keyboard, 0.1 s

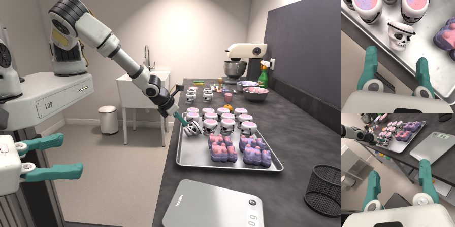R -174 178 272, 66 28 70, 66 22 -72, 72. L 36 316 746, 54 78 30, 39 8 -92, 72. Camera 412, 0 37 93, 100 1 0

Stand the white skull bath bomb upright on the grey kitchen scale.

L> d5 f6 w2
